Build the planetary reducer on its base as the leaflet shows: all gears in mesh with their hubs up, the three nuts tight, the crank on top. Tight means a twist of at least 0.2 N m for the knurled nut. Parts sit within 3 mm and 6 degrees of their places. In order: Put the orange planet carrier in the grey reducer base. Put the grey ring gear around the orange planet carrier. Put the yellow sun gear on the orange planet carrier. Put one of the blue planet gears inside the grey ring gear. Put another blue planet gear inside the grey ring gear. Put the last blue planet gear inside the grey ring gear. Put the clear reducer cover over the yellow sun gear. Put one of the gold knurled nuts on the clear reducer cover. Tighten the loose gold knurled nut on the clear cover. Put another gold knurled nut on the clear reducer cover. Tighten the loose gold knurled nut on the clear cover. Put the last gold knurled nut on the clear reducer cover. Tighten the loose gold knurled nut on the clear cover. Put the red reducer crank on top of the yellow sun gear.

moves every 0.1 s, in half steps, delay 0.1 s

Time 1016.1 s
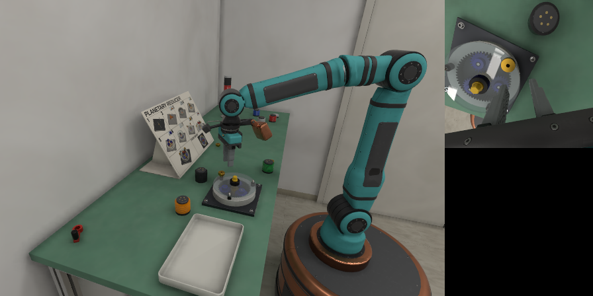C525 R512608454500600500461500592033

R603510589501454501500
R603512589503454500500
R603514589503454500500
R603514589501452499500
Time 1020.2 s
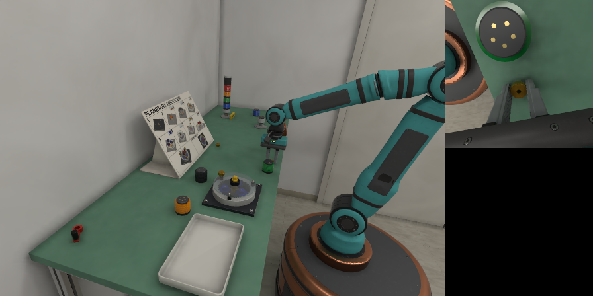C525 R562632499500600500406500533024

R501460499
R503456500
R503462500
R503478500
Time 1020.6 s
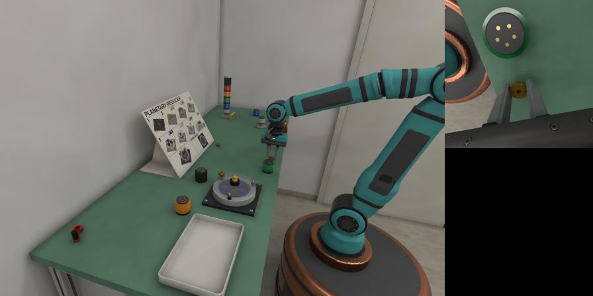C525 R563627499500600500406500533024

R500488500
hold
hold
hold
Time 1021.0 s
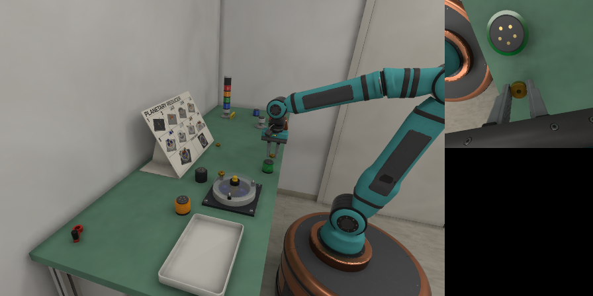C525 R563624499500600500406500533024

R501472499
R498448493500496500500
R484434470500478500500
R465440443500458500500
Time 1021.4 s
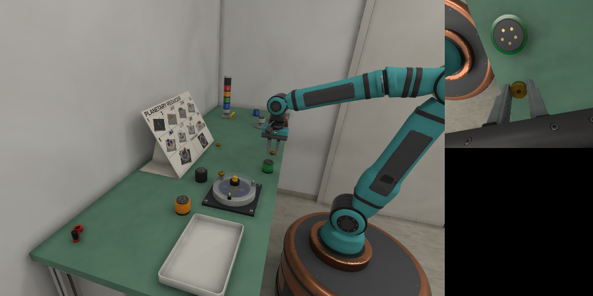C525 R562619498500600500405500532024

R450456421500440500500
R442470409500430500500
R440480402499426501500
R439482400497426500500
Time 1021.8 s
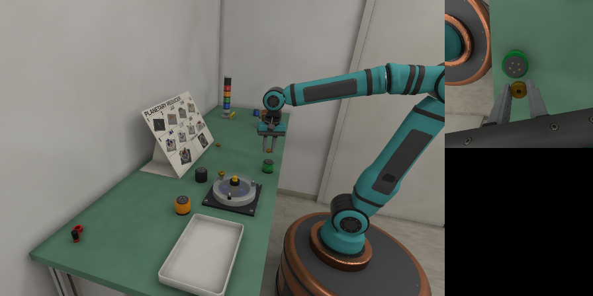C525 R553611484501600501400501496024

R439482400497426500500
R439482400497424500500
R439482400497424500500
R440482402497426500500
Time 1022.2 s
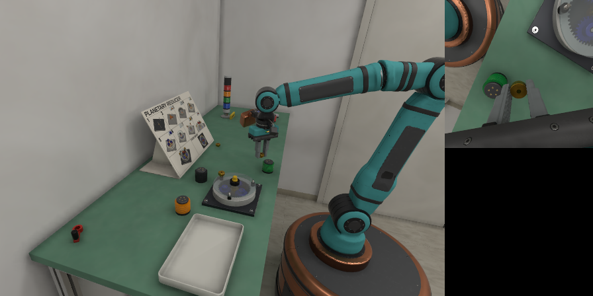C525 R544609469501600501410501457024

R437482402497426503500
R437482402497426503500
R437482402497426500500
R439482400497426500500
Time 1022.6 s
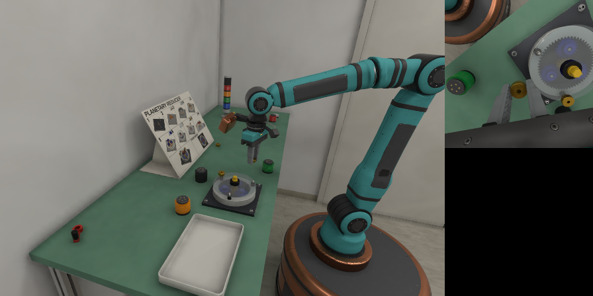C525 R533606452500600501439501421024

R440484402497424500500
R440482402497424500500
R439482403497426500500
R439486406497428500500
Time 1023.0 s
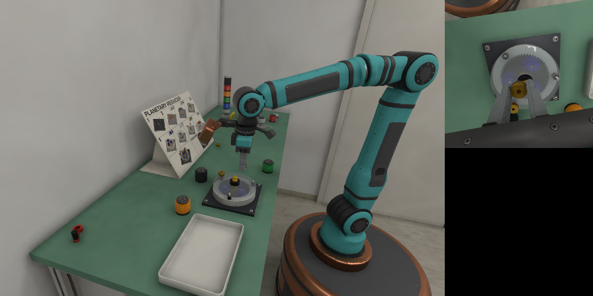C525 R521602432501600501486501401024

R447508415499436501500
R457532430499448501500
R475552456499466501500
R487558481
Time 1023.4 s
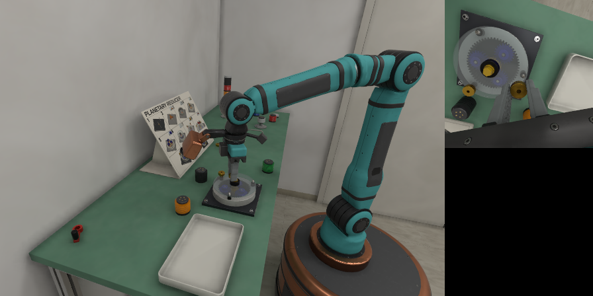C525 R512605418500600501523501403024

R498550496
R501536501
R501520501
hold
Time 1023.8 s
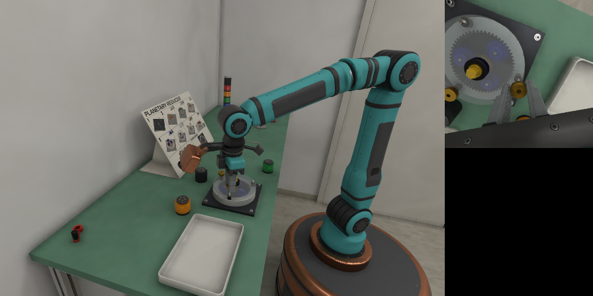C525 R511613416500600500528500404024

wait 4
R504498501
R503496503
R503496503
hold
hold
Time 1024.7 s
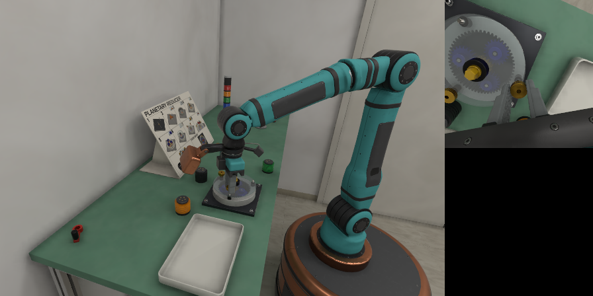C525 R511614417500600500527500404024

R503502500
R503506500
R501508501
R501508501
R501508501
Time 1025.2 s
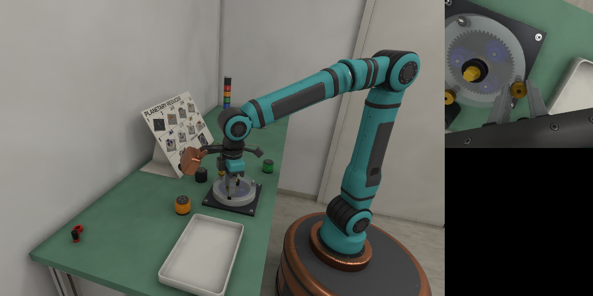C525 R511615417500600500527500404024

R503508500
R503508500
R501506501
hold
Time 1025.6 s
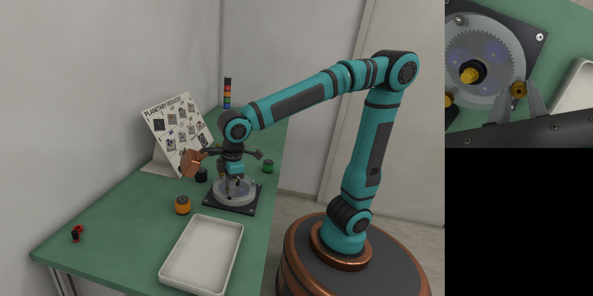C525 R511617417500600500527500404024

hold
R503502500500546500500
R503502500500592500500
R503502500500626500500
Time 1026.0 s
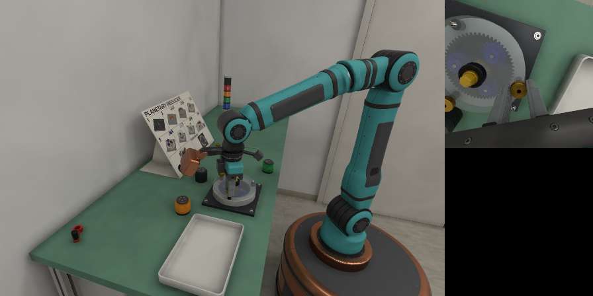C525 R511617417500600500513500401024

R503502500500634500500
R503502500500636500500
R503502500500636500500
R503502500500636500500
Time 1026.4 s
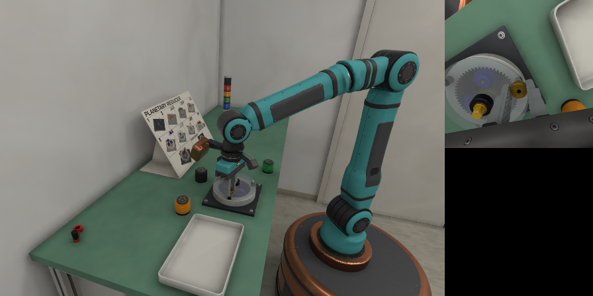C525 R511617417500600500446500416024

R503502500500636500500
R501502499500636500500
R501502499500636500500
R501502499500636500500
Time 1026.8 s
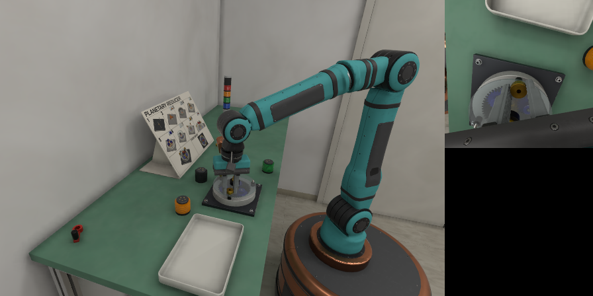C525 R511617417500600500401500484024

R501500499500638500500
R501500499500638500500
R501500499500628500500
R501500499500590500500
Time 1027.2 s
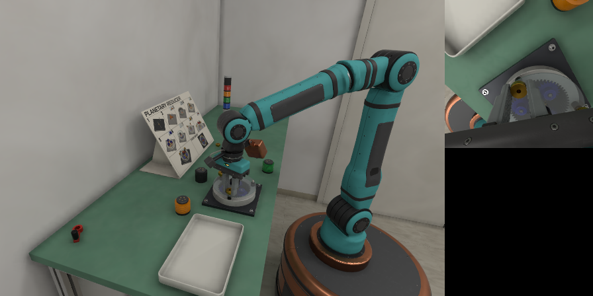C525 R511617417500600500429500571024

hold
hold
hold
hold
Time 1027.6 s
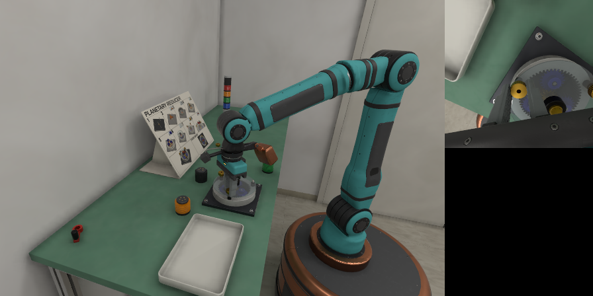C525 R511617417500600500452500588024

R501500499500502500510
R501500499500500500508
hold
R503498503
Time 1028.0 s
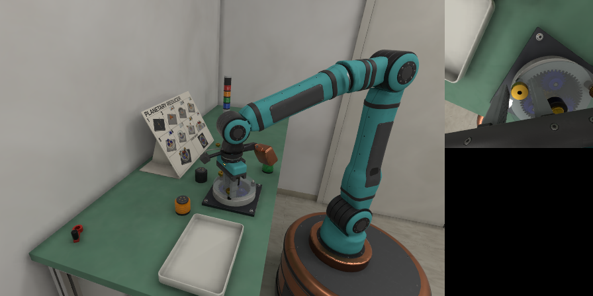C525 R511618416500600500453500588032

R503498503499494501500
R501498501499454501500
R501496501500410500500
R501496501500378500500
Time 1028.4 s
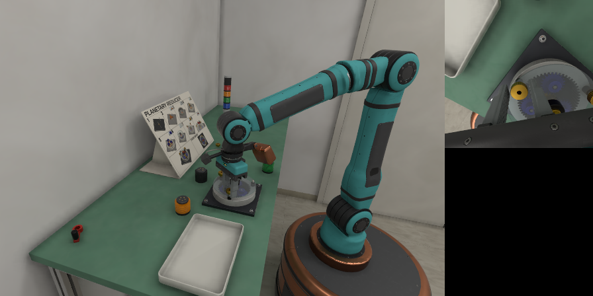C525 R511618417500600500440500580032

R503496500500368500500
R503498500500366500500
R503498500500364500500
R501498501499364501500
